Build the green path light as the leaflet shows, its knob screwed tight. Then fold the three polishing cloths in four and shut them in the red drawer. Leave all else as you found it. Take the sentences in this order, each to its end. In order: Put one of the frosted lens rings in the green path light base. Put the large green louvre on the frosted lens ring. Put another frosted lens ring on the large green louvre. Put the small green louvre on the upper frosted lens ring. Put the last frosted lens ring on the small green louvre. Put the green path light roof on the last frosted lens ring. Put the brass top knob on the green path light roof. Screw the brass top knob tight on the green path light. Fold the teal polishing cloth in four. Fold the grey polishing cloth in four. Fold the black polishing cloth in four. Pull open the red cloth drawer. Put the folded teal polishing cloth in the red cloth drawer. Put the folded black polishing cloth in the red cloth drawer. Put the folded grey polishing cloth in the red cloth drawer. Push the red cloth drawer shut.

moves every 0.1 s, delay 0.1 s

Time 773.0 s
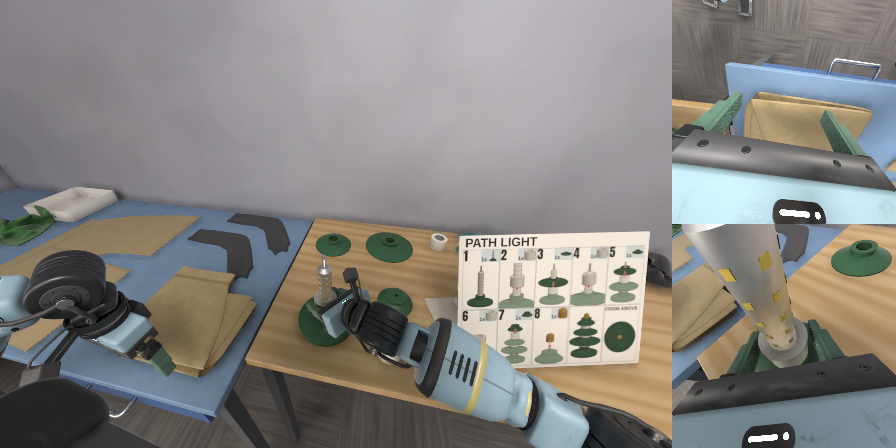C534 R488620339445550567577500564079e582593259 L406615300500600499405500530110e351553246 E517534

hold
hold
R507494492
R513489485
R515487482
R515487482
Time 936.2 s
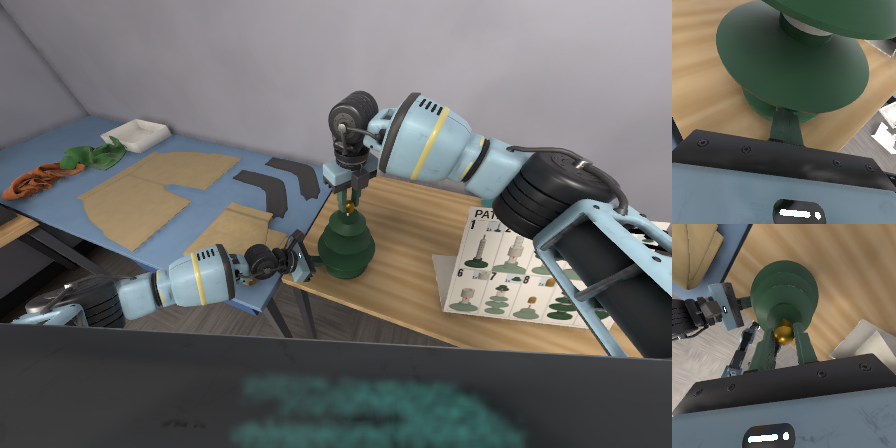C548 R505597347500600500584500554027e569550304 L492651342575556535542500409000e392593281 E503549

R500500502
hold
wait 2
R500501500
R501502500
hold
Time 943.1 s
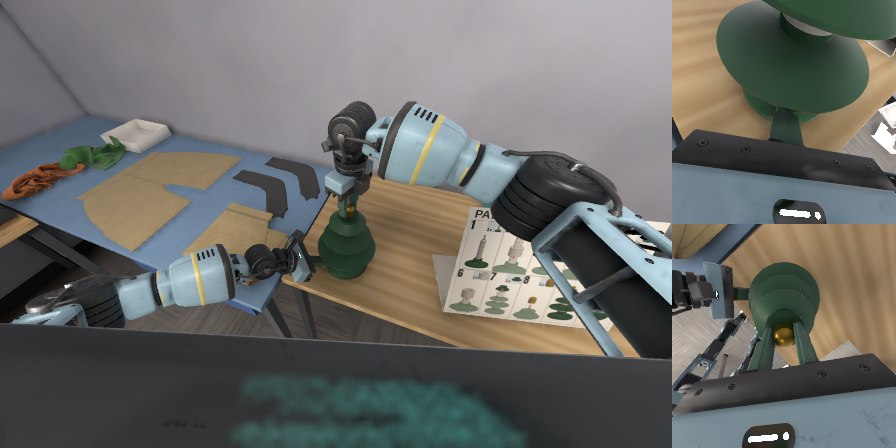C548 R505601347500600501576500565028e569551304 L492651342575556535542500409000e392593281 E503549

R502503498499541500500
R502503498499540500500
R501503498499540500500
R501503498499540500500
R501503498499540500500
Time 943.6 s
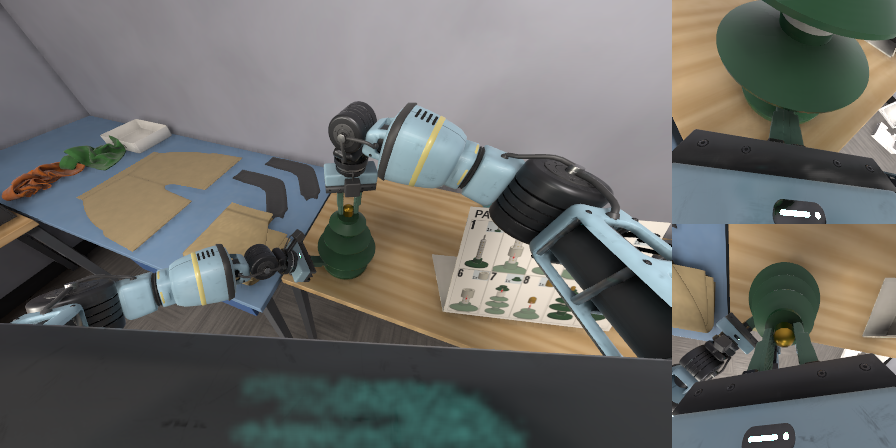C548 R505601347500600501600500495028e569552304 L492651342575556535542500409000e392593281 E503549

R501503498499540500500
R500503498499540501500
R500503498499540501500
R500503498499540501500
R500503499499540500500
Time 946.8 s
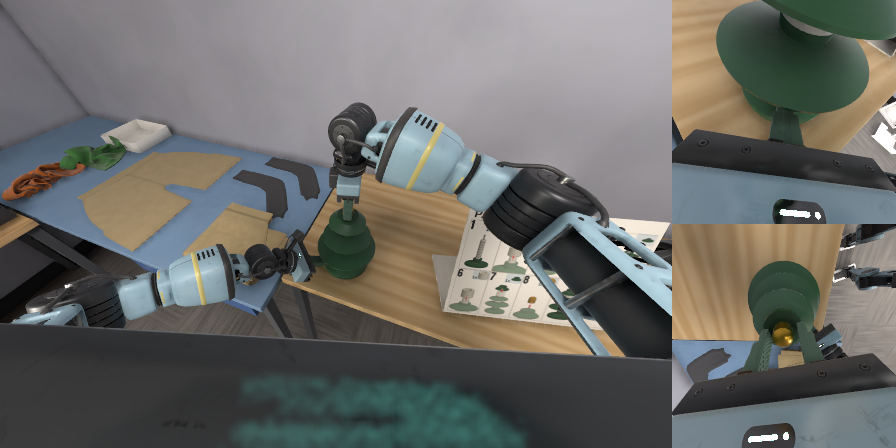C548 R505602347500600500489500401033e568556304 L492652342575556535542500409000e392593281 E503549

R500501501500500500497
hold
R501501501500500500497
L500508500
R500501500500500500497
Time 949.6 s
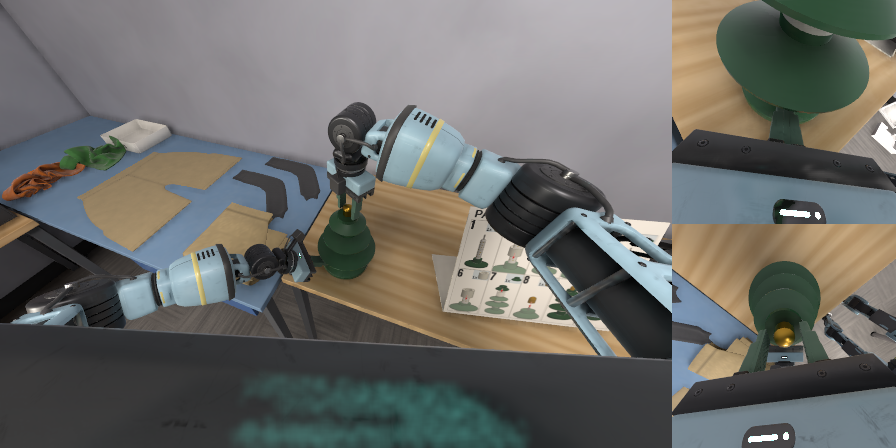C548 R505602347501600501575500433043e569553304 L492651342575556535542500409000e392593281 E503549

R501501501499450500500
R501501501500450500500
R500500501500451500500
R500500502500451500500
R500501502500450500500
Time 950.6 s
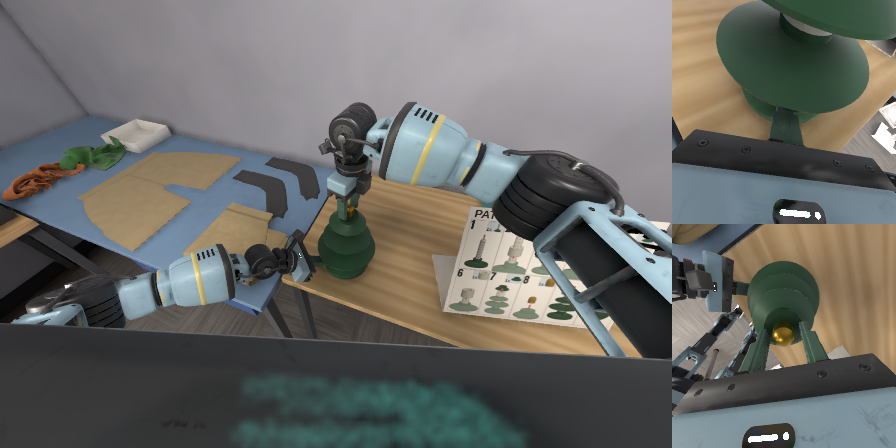C548 R505601347500600501542499591043e569550304 L492652342575556535542500409000e392593281 E503549

R500501501500465500500
R500501501500485500500
hold
hold
hold
R500501501500501500497
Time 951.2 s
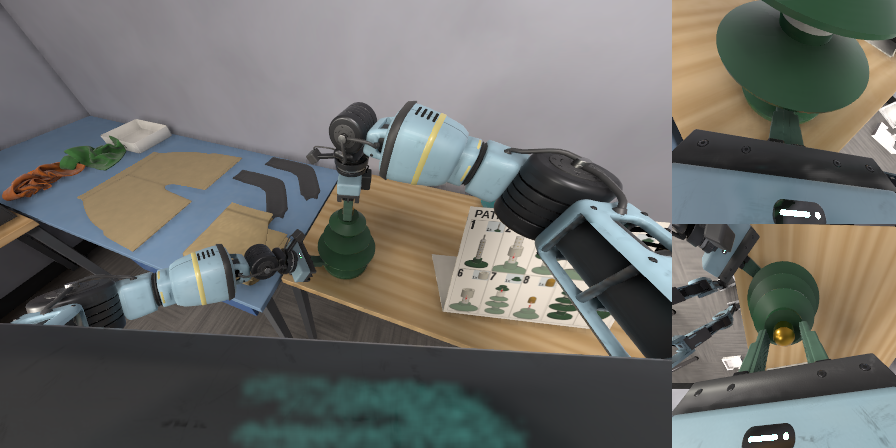C548 R505601347500600501511499599043e570549304 L492652342575556535542500409000e392593281 E503549

hold
hold
R500501501499500500497
hold
R500500501500500500497
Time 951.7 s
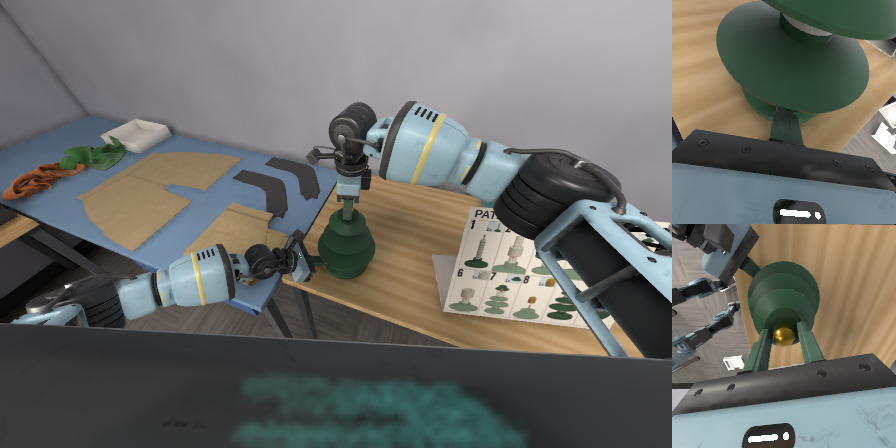C548 R505602347500600500512500599037e569550304 L492652342575556535542500409000e392593281 E503549

hold
R501500501500500500497
hold
R500501501500500500497
hold
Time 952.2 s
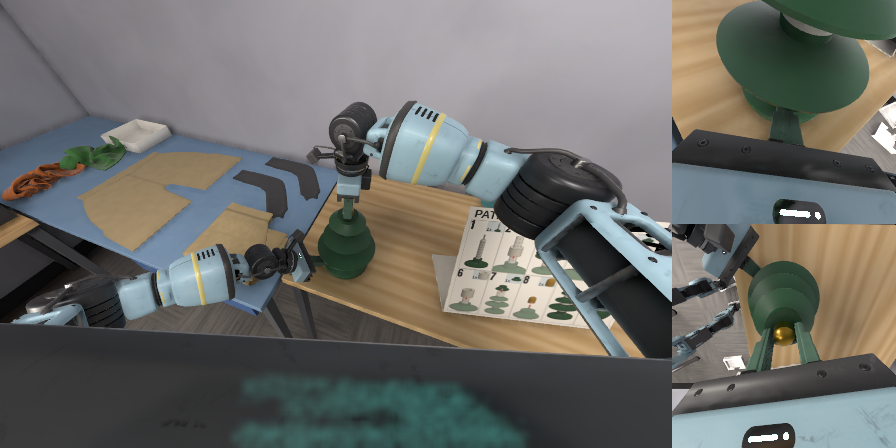C548 R505601347500600501512499599028e570549304 L492652342575556535542500409000e392593281 E503549

R500501501500500500497
hold
R500501501500500500497
R500501501500500500497
hold
R500501501500499500497
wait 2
R500501501500502500500
R500501501500508500500
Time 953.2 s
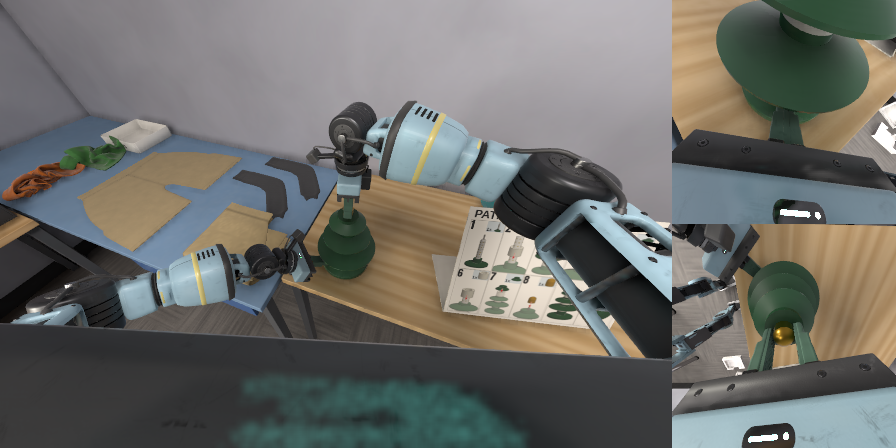C548 R505601347500600501512499599028e570549304 L492652342575556535542500409000e392593281 E503549

R500501501500513500500
R500501501500515500500
R500501501500516500500
R500501501500516500500
R500501501500515501500
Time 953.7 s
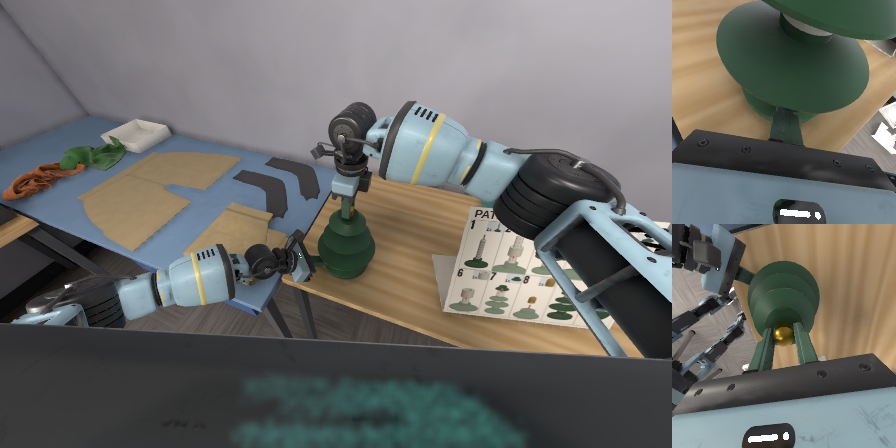C548 R505601347500600501539499592028e569550304 L492652342575556535542500409000e392593281 E503549

R500501501500515501500
R500501501500515500500
R500501501500515500500
R500501502500515500500
R500501502500515500500
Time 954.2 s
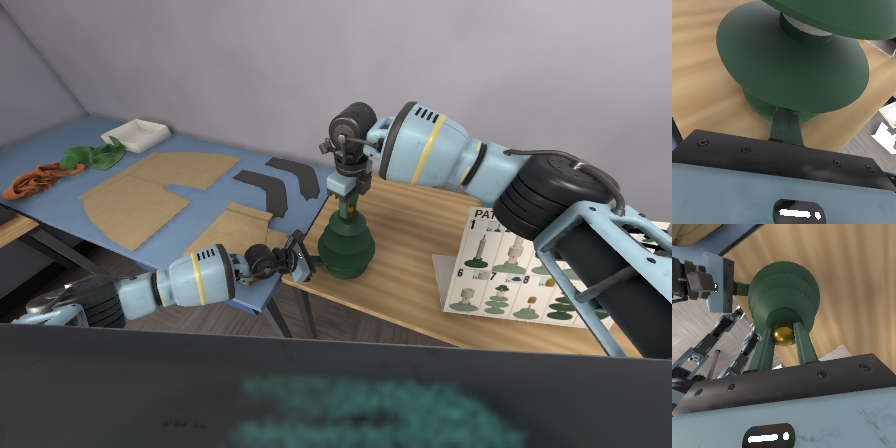C548 R505601347500600501563500577028e570550304 L492652342575556535542500409000e392593281 E503549

R500500501500515500500
R500500501500516500497
R500500501500516500500
R500500501500515500500
R500500501500515500500
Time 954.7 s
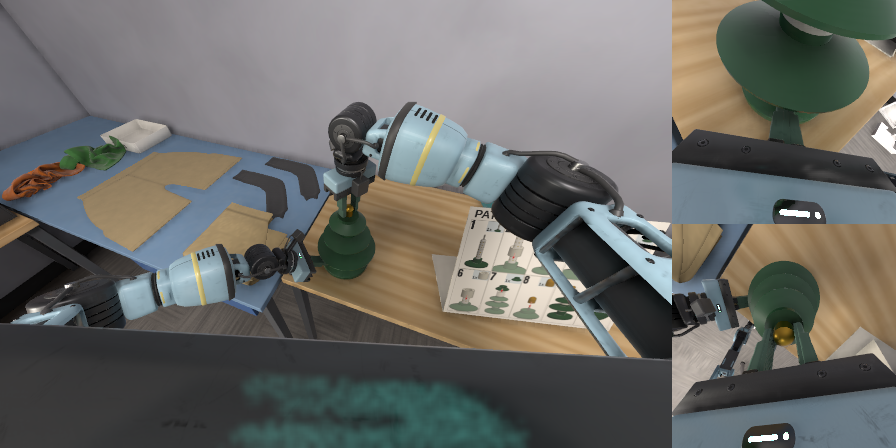C548 R505601347500600501583500556028e569550304 L492651342575556535542500409000e392593281 E503549

R500500501500515500500
R500500501500513500500
R500500501500507500500
hold
hold
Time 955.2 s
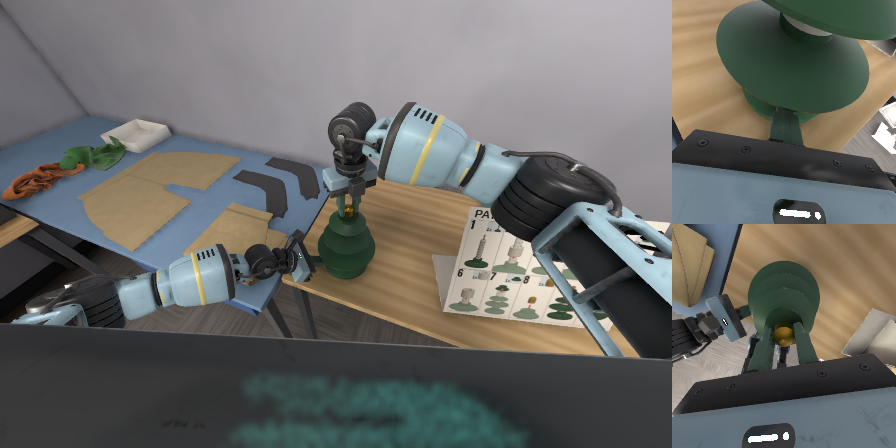C548 R505601347500600501592499540028e569551304 L492651342575556535542500409000e392593281 E503549

R500500501500505500500
R500500501500519500500
R500500501500532501500
R500500501500537501500
R500500501500537500500
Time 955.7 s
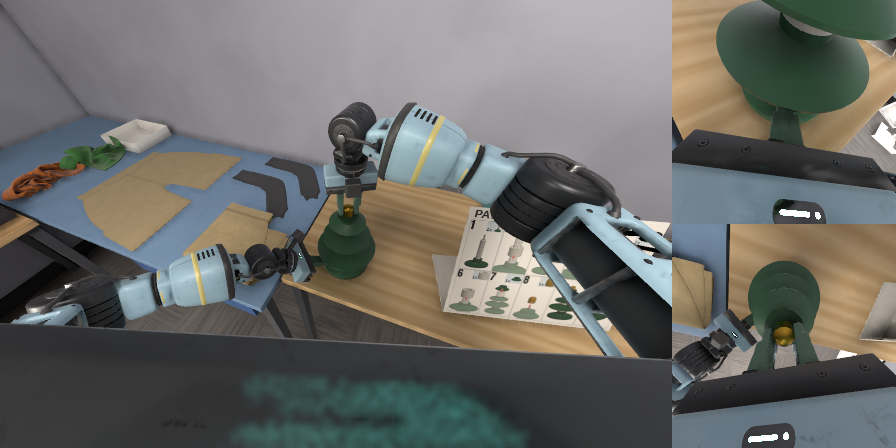C548 R505601347500600500600500500028e569551304 L492651342575556535542500409000e392593281 E503549

R500500501500537500500
R500500501500538500500
R500500501500538500500
R500501501500537500500
R500501501500537500500
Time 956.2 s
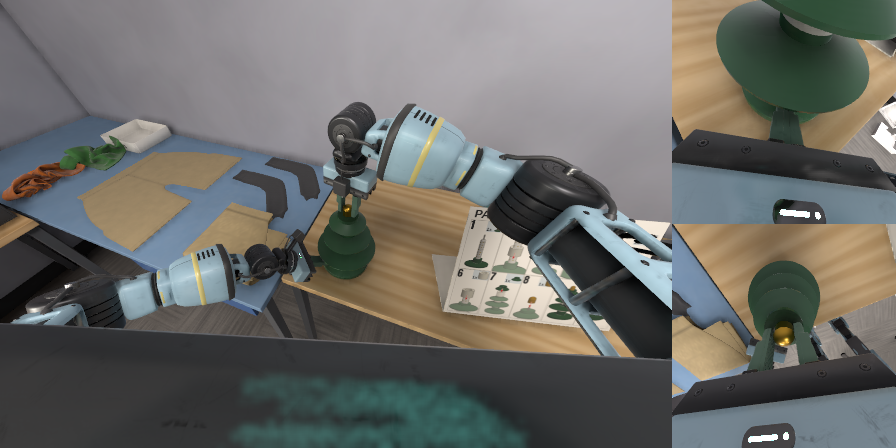C548 R505601347501600500576500435028e569553304 L492652342575556535542500409000e392593281 E503549

R500501501500538500500
R500501501500538500500
R500501502500537501500
R500501502500537501500
R501501501500526500500
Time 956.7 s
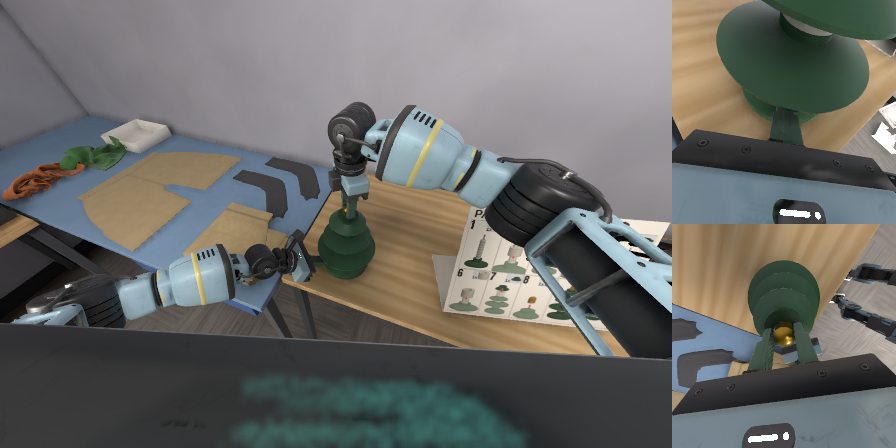C548 R505602347500600500516500401028e568554304 L492652343575556535542500409000e392593281 E503549

R501501501500511500500
hold
hold
R500501501500500500515
hold
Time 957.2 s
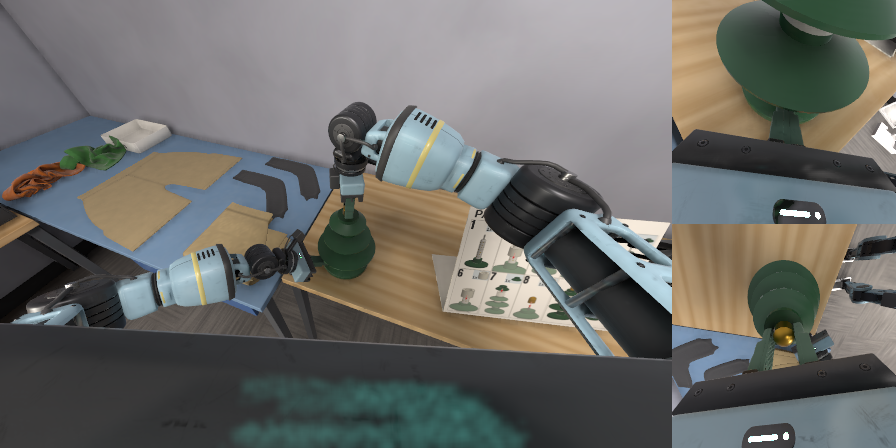C548 R505602347500600500506500400029e568554304 L492652342575556535542500409000e392593281 E503549

hold
R500500501
hold
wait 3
R501501501500499500500
R501501501500485500500
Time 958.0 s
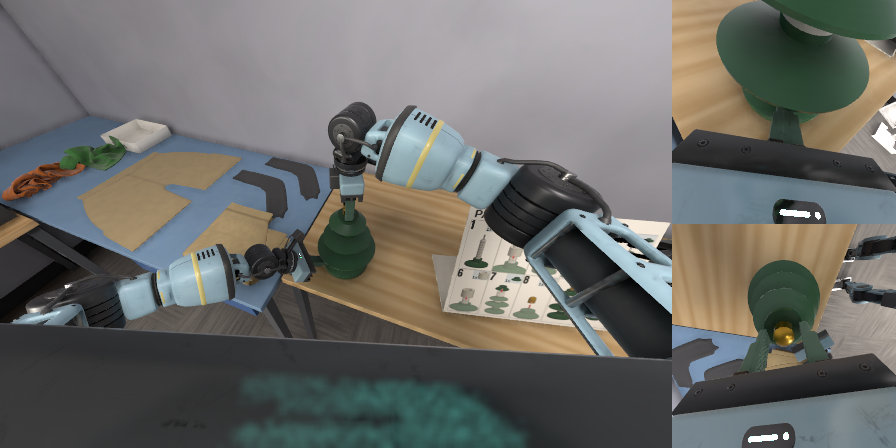C548 R505601347500600500506500400043e569554304 L492652342575556535542500409000e392593281 E503549

R500501501500465500500
R500500501500454500500
R500500501499451499500
R500501501500451499500
R500501501500451500500
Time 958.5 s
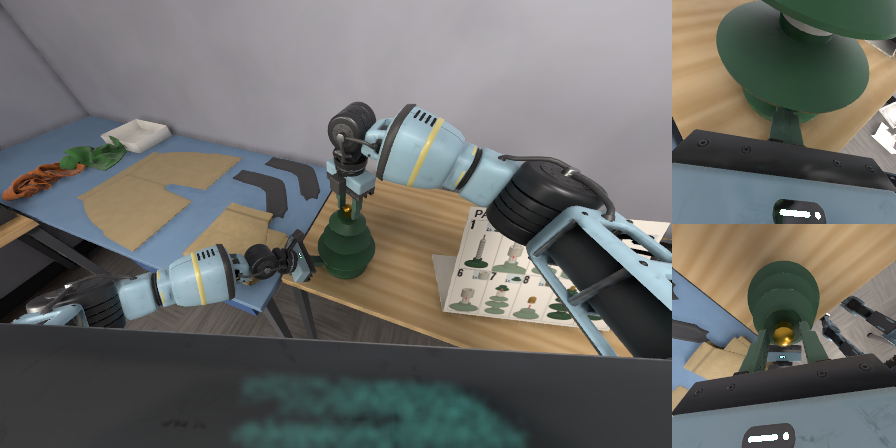C548 R505602347501600500576499435043e569552304 L492652342575556535542500409000e392593281 E503549

R501500501500450500500
R501500502500450500500
R500501502500451500500
R500501501500451499500
R500500501500451499500
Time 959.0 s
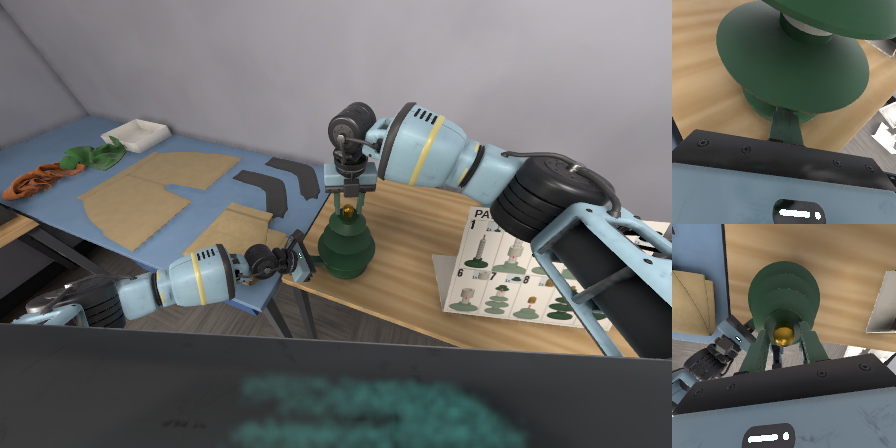C548 R505602347501600501597499523043e569551304 L492652342575556535542500409000e392593281 E503549

R500500501499451500500
R500501501499450500500
R501501501500450500500
R501500502500451500500
R500500502500451500500
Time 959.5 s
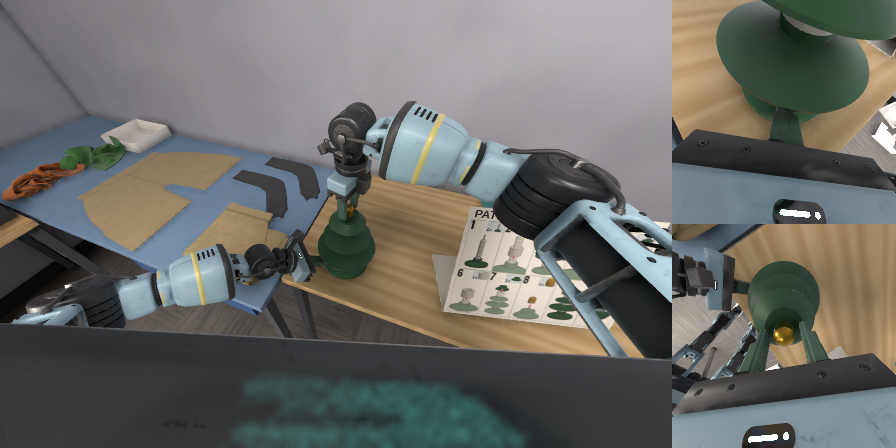C548 R505601347500600501539499592043e570549304 L492651342575556535542500409000e392593281 E503549

R499501501500453500500
R500501500500469500500
hold
R500501501500498500500
hold
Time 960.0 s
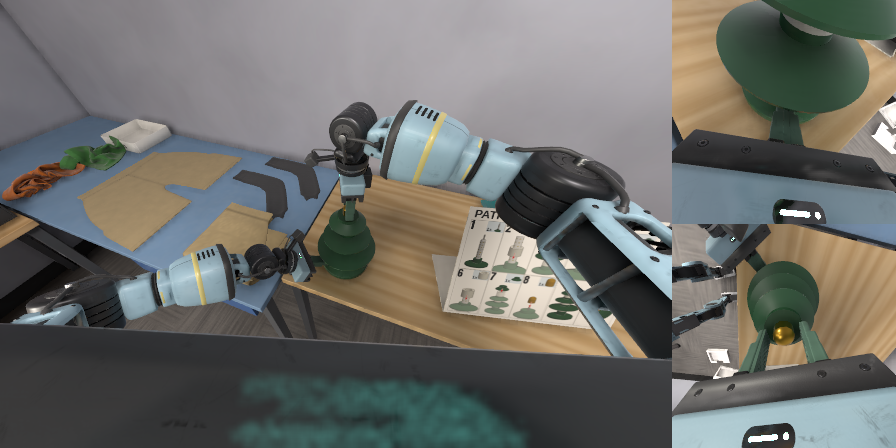C548 R505601347500600501494499600043e570549304 L492652342575556535542500409000e392593281 E503549

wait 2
R500500501499500500497
hold
R500501501500500500497
hold
R501501501500500500497
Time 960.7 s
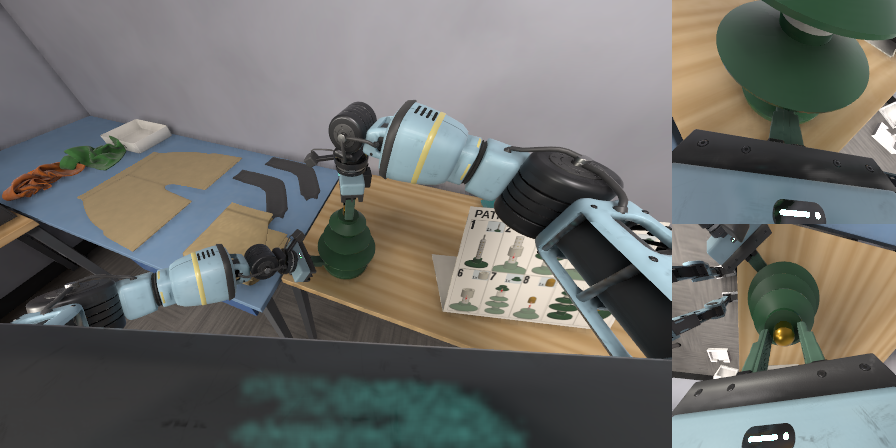C548 R505602347500600501494499600037e570549304 L492652342575556535542500409000e392593281 E503549

hold
R500500501500500500497
hold
R500500501500500500497
hold
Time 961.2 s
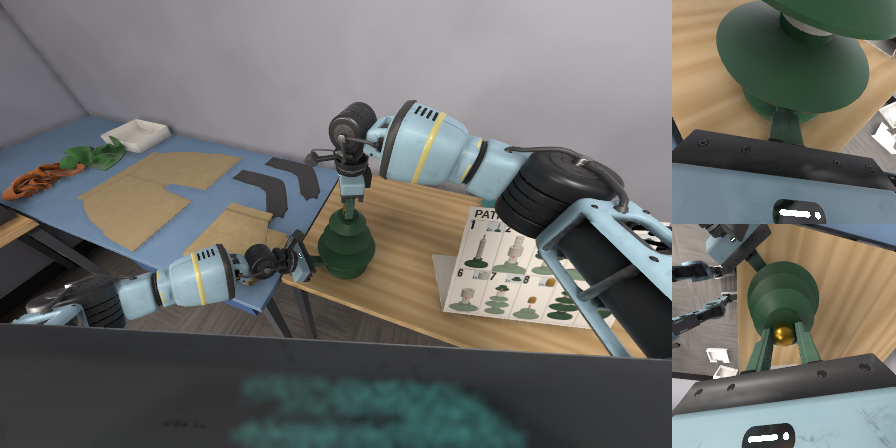C548 R505601347500600501494499600028e570549304 L492652342575556535542500409000e392593281 E503549

R501501501500500500497
hold
R500501501500500500497
hold
R500501501500500500497
hold
hold
R500501501500500500497
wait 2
R500501501500508500500
R500501501500524500500
R500501501500535500500
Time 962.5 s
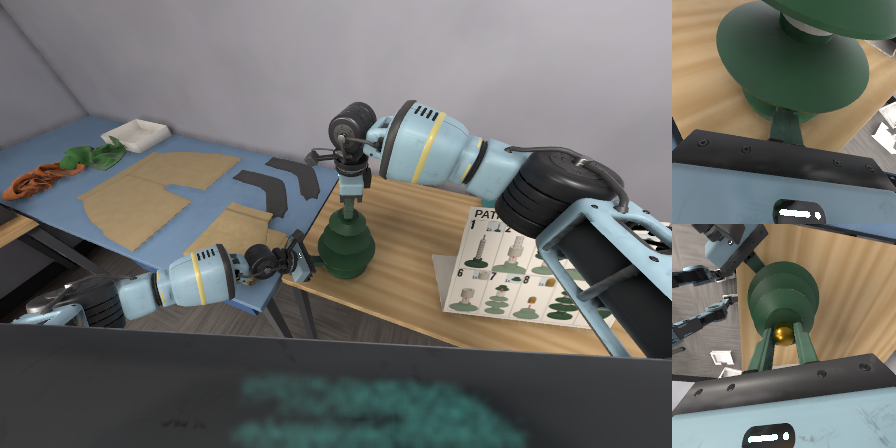C548 R505601347500600501510499599028e570549304 L492652342575556535542500409000e392593281 E503549

R500501501500539500500
R500501501500539500500
R500501501500539501500
R500501501500540501500
R501501501500540500500
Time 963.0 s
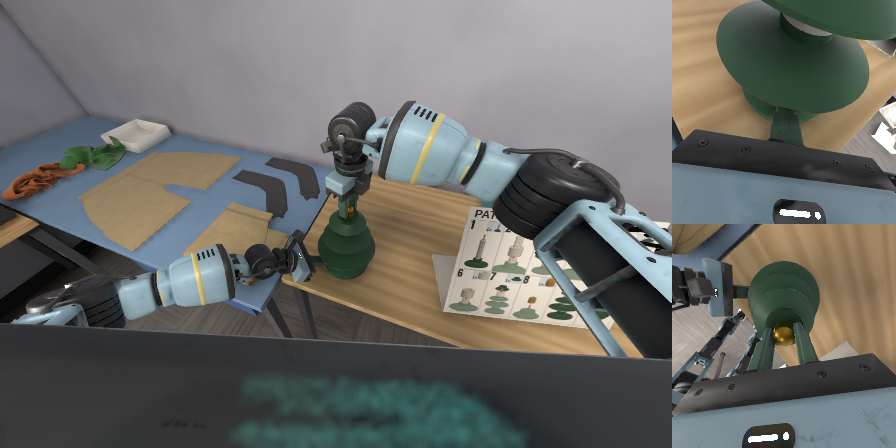C548 R505601347500600501575500567028e569550304 L492652342575556535542500409000e392593281 E503549

R501501501500539500500
R501501501500539500500
R501501501500540500497
R500501501500540500500
R500501501500540500500
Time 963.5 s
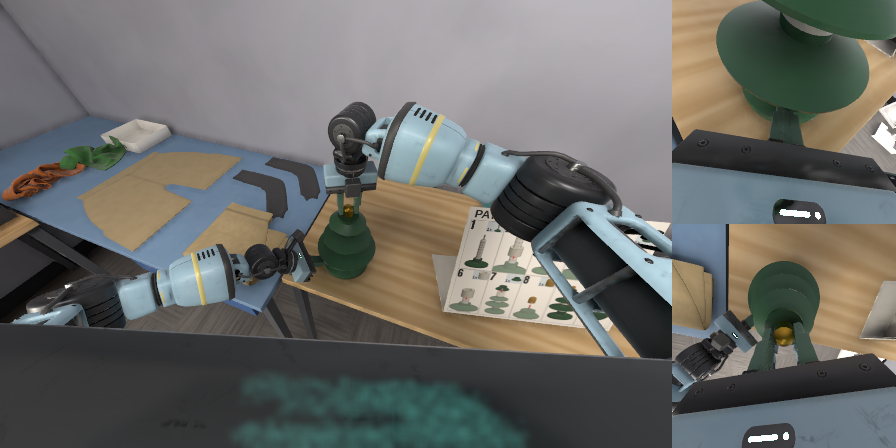C548 R505601347501600500600499498028e569551304 L492651342575556535542500409000e392593281 E503549

R500501501500539500500
R500501501500539500500
R501501501500540501500
R501501501500540501500
R501501501500539500500
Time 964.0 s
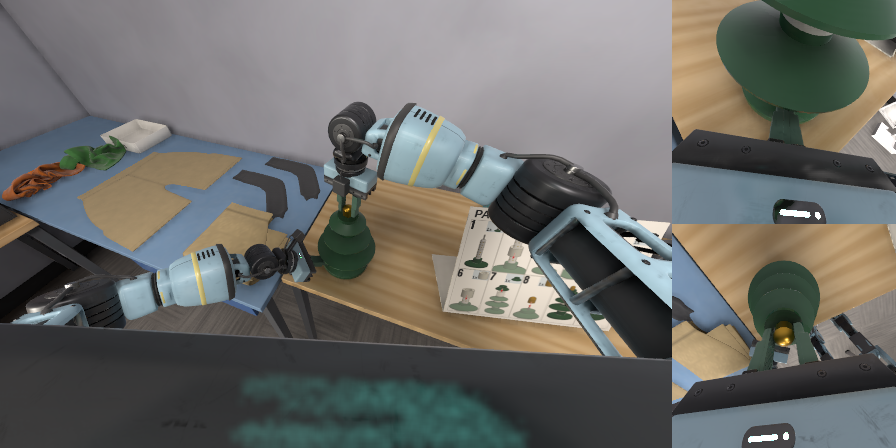C548 R505601347500600500572500430028e569552304 L492651342575556535542500409000e392593281 E503549

R500501501500539500500
R500501501500540500500
R500501501500540500500
R500501501500532500500
R500501502500516500500
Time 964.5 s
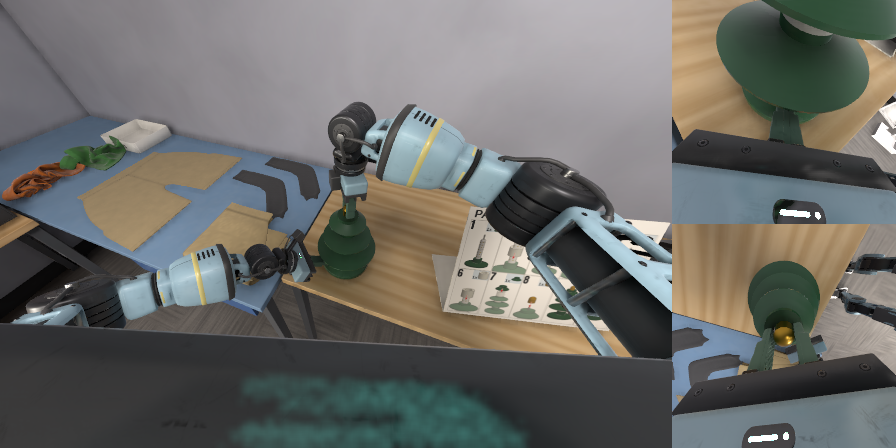C548 R505601347500600500510500400028e568553304 L492652342575556535542500409000e392593281 E503549

hold
R500501501500500501497
hold
R500501501500500500500
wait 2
R500501501500500500515
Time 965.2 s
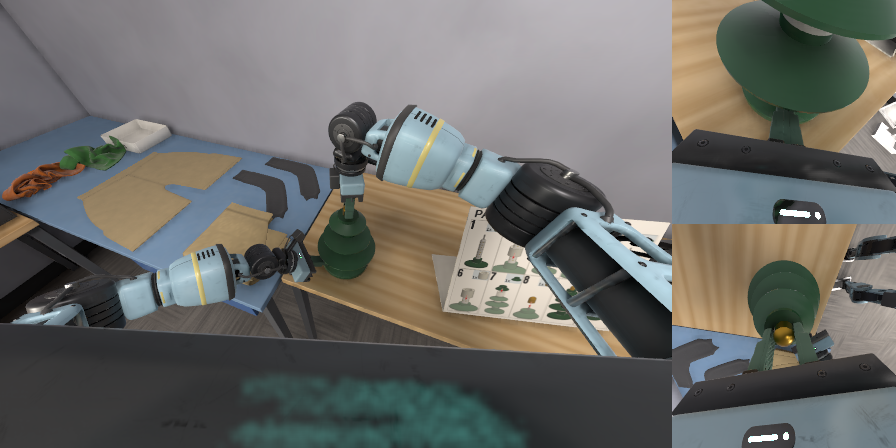C548 R505602347500600500506500400028e569553304 L492652342575556535542500409000e392593281 E503549

hold
hold
hold
hold
hold
R500500501500491500500
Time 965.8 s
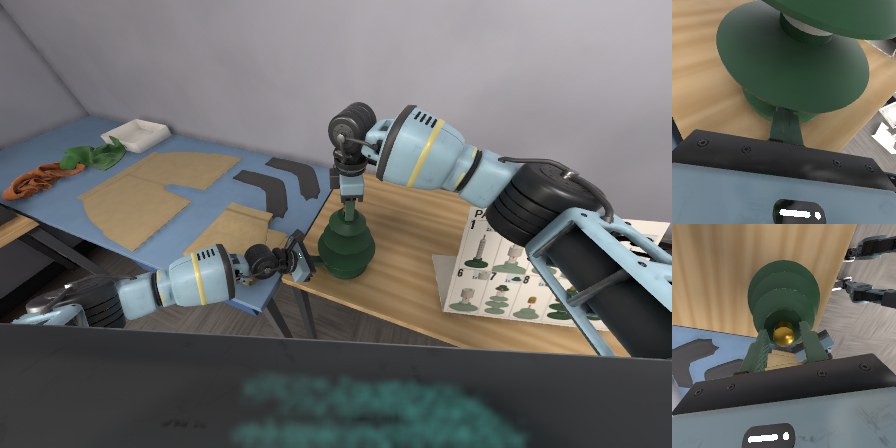C548 R505602347500600500506500400043e569554304 L492651342575556535542500409000e392593281 E503549

R500500501500471500500
R501500501500456500500
R501501501500451500500
R500501501500451499500
R500500501500451499500
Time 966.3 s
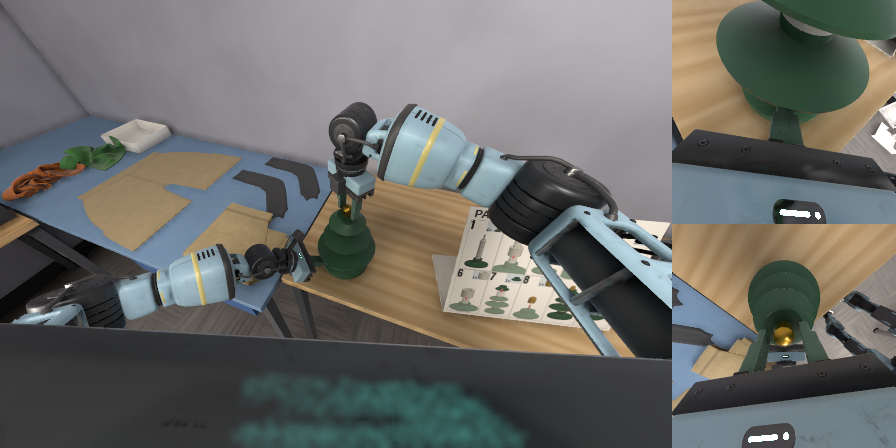C548 R505602347500600500572500431043e569552304 L492652342575556535542500409000e392593281 E503549

R500500502499450500500
R501501502499450500500
R500501501500451500500
R500501500500451500500
R500500500500450500500
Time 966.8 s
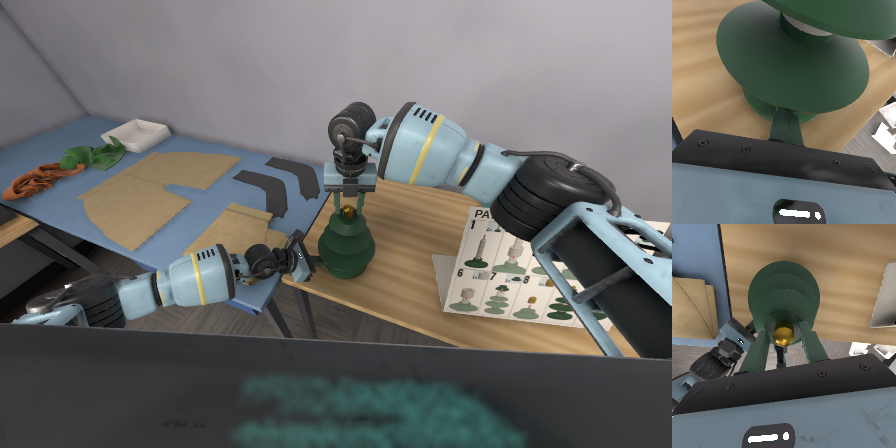C548 R505602347500600500599500517043e569550304 L492652342575556535542500409000e392593281 E503549

R500500501500450500500
R501500502500451499500
R501501502500451499500
R500501501500451500500
R500501501500451500500
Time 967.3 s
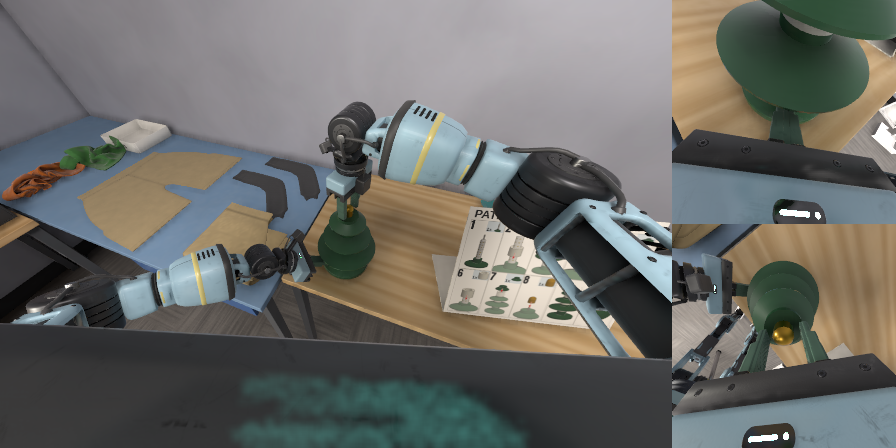C548 R505601347500600501545499589043e570549304 L492652342575556535542500409000e392593281 E503549

R500501501500451500500
R499501500499463500500
R500500500499483500500
R500500501
hold
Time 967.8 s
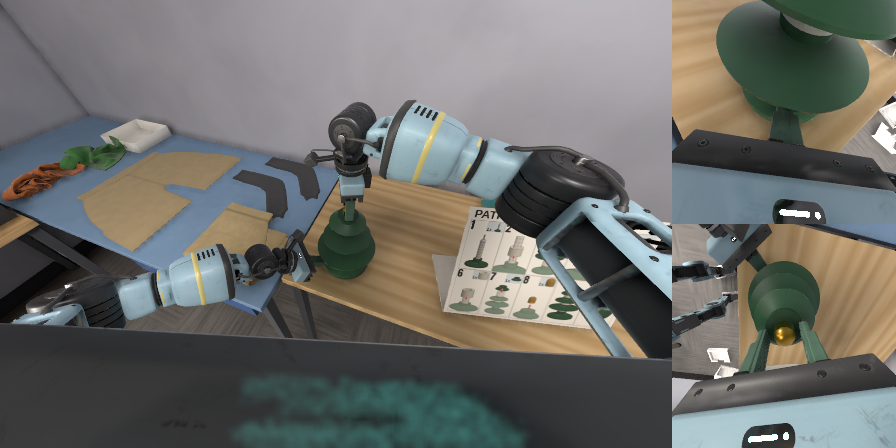C548 R505601347500600500494500600043e570548304 L492652342575556535542500409000e392593281 E503549

hold
R500501501500500500497
hold
R500501501500500500497
hold
R500501501500500500497
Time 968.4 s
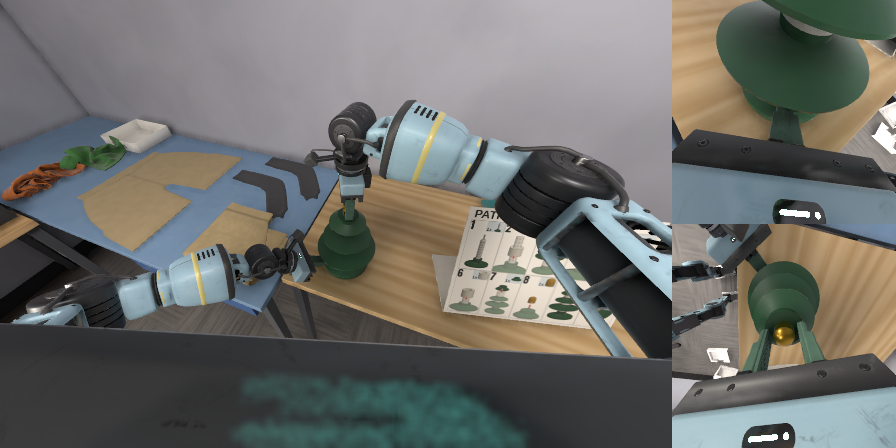C548 R505601347500600501494499600037e570549304 L492652342575556535542500409000e392593281 E503549

hold
R501500501500500500497
hold
R500500501500501500497
R500501501
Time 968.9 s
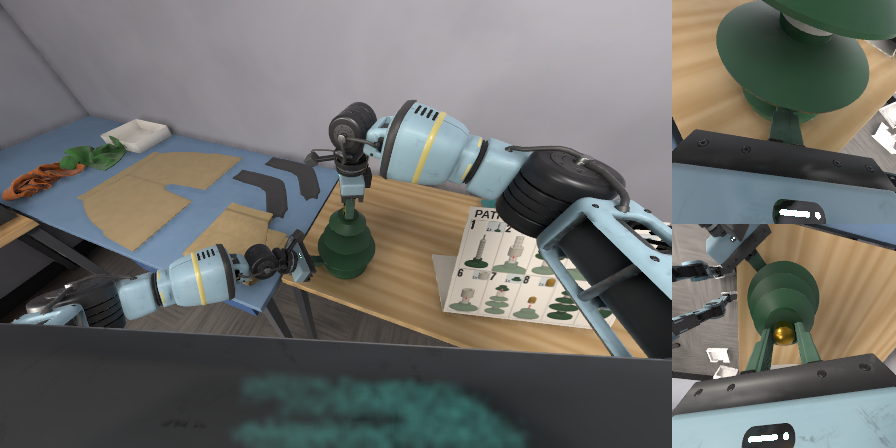C548 R505601347500600501494499600028e570548304 L492652342575556535542500409000e392593281 E503549

R500501501500500500497
hold
R500501501500500500497
hold
hold
R500501501500500500497
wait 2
R500501501500503500500
R500501501500518500500
R500501501500533500500
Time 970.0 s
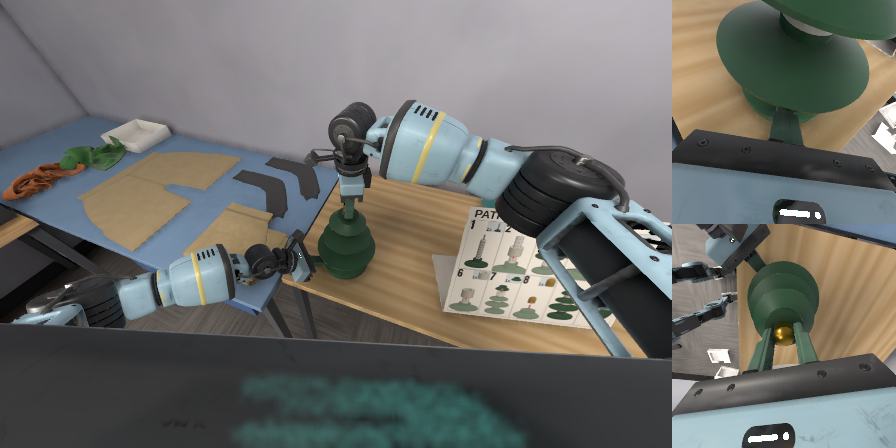C548 R505601347500600501500499600028e570549304 L492652342575556535542500409000e392593281 E503549

R500501501500539500500
R500501501500539501497
R500501501500539501500
R500501501500539500500
R500501501500540500500
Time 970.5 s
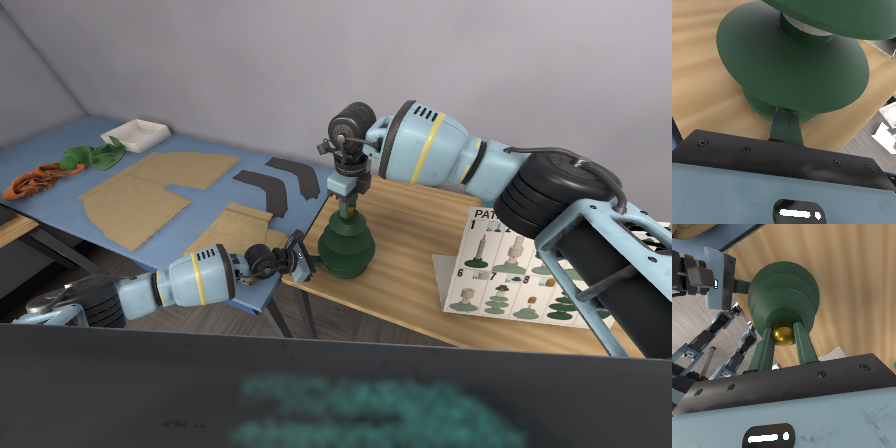C548 R505601347500600501566499575028e569549304 L492651342575556535542500409000e392593281 E503549

R500501501500540500500
R501501501500539500500
R501501501500539500500
R501501501500540500500
R501501501500540500497
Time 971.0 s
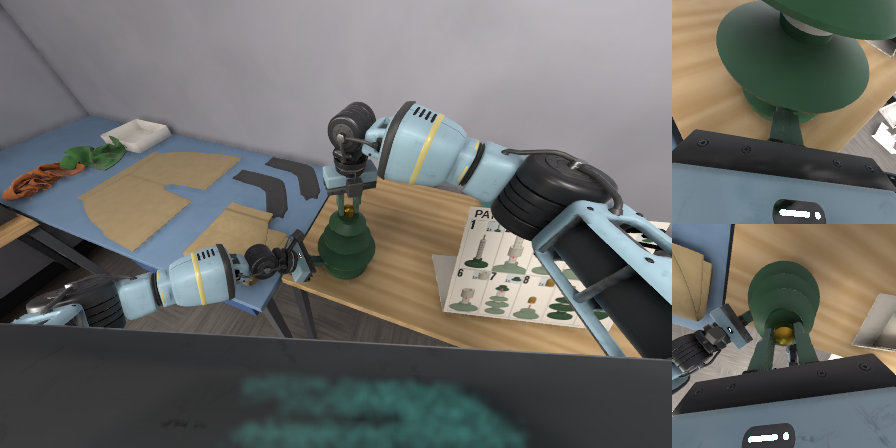C548 R505601347501600500600499510028e569550304 L492652342575556535542500409000e392593281 E503549

R500501501500539500500
R500500501500539500500
R500500501500540501500
R500500501500540501500
R500501501500539500500
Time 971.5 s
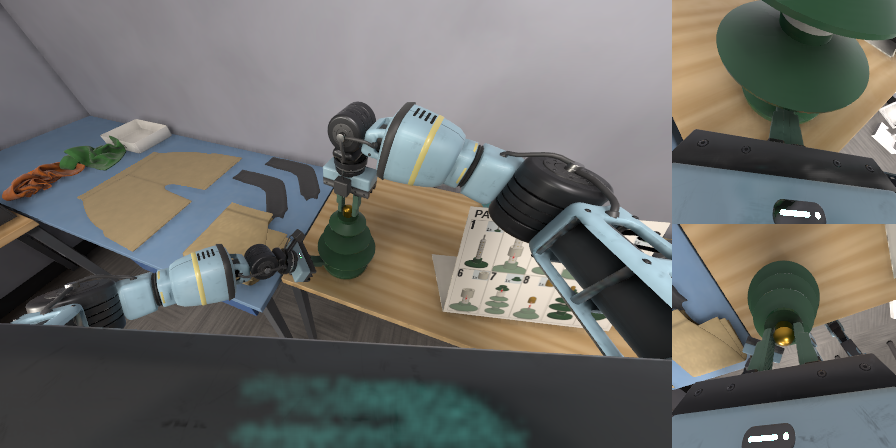C548 R505601347500600500579500439028e569551304 L492651342575556535542500409000e392593281 E503549

R500501501500539500500
R500501501500540500500
R500501501500540500500
R500501501500536500500
R500501501500521500500 L500509500
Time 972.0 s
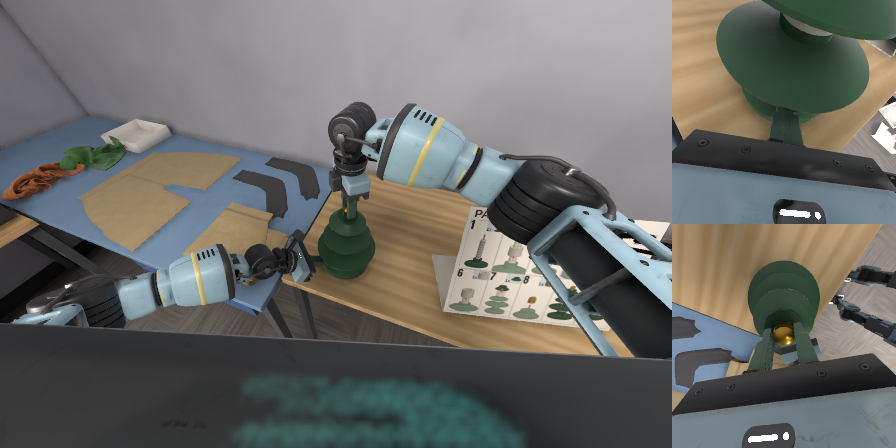C548 R505602347500600500518500402028e569553304 L492652343575556535542500409000e392593281 E503549

R500501501500507500497
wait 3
L500508500
hold
hold
R500501501500500500516
hold
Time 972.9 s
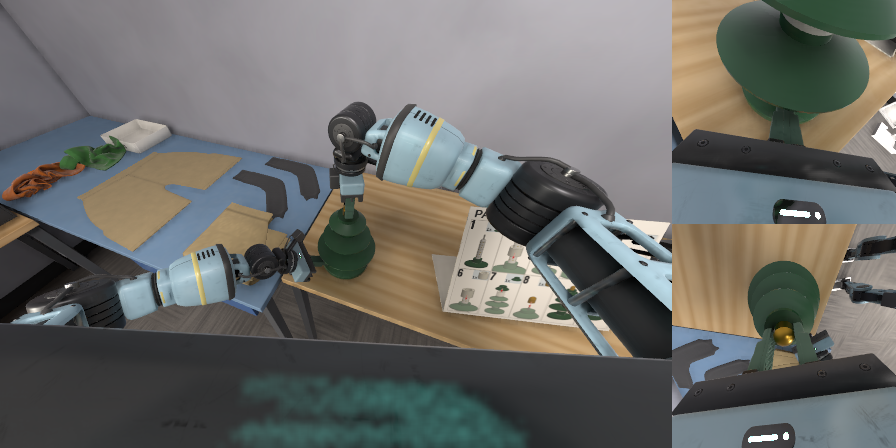C548 R505602347500600500505500400028e569553304 L492651342575556535542500409000e392593281 E503549

hold
hold
hold
R500500501500495500500
R501500501500477500500
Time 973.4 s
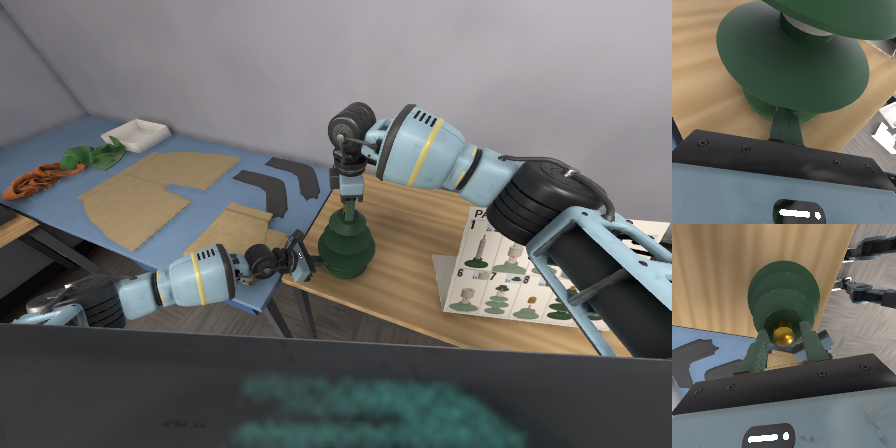C548 R505602347500600500508500400044e569553304 L492651342575556535542500409000e392593281 E503549

R501500501500460500500
R500501502500452500500
R500501502500451499500
R501501501500451499500
R501500501499450500500
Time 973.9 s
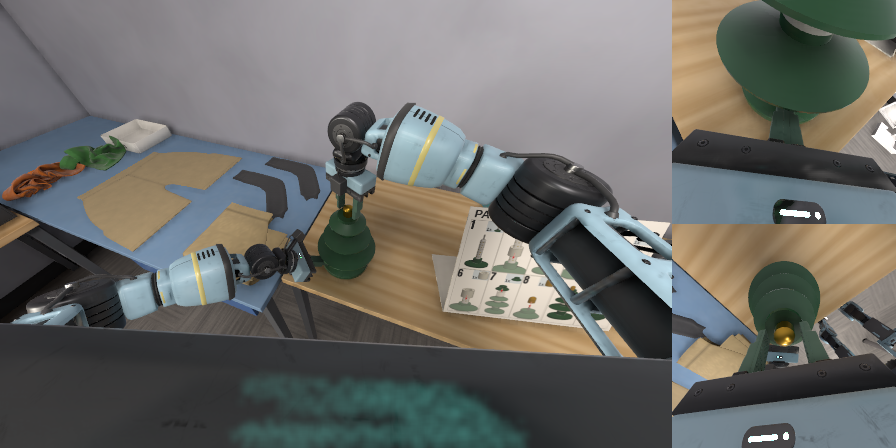C548 R505601347501600501581500441044e569551304 L492652342575556535542500409000e392593281 E503549

R500501501499450500500
R500501501500451500500
R500501501500451500500
R500500501500451500500
R500500501500451499500
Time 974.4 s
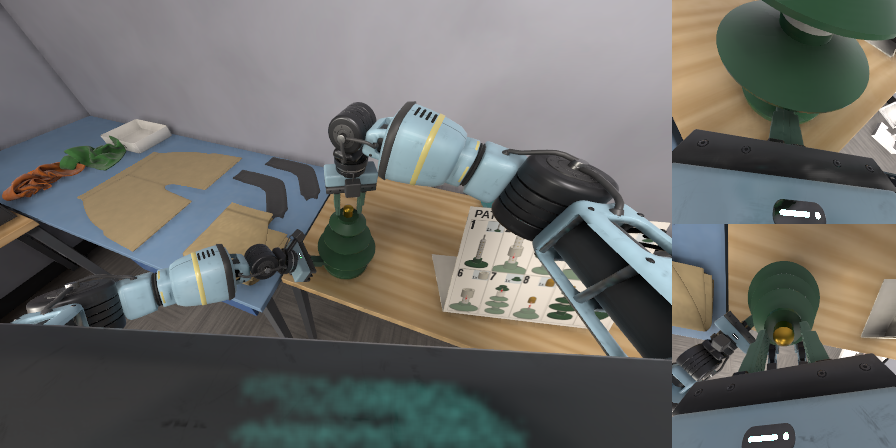C548 R505602347500600501596500530044e569550304 L492652343575556535542500409000e392593281 E503549

R501501501500450499500
R500501501500450500500
R500501501500451500500
R500500501500451500500
R500501501499450500500
